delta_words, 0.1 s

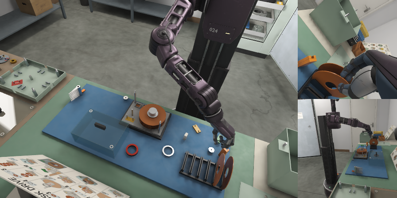R 297 624 350, -5 95 -31, 91 -8 -40, 11, tips 13 28 104, 20 51 105, 5 52 105, -8 33 55, -18 33 50. Base. Camera 799, 4 74 67, 100 -5 0

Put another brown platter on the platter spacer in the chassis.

R right 21 down 7 near 24 tipnear 2 ccw 2 tipleft 1 close 11t500506498i499498499m499497499r500500499l501500499 B500500500
